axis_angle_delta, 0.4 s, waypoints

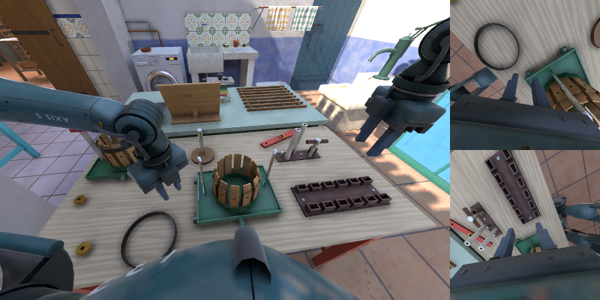R 431 -302 270, 0 -1 -100, -100 1 0, 44. L 309 178 162, 0 1 -100, 83 -56 -1, 28. Base. Head 7 43. Camera 111 10 508, 73 9 -68, 12 -99 0

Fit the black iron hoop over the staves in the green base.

right position: 0.0 0.0 0.0
left position: -1.4 3.3 -6.4; rotation: 0.05 -0.02 1.00 3.2
base: 0.0 0.0 0.0
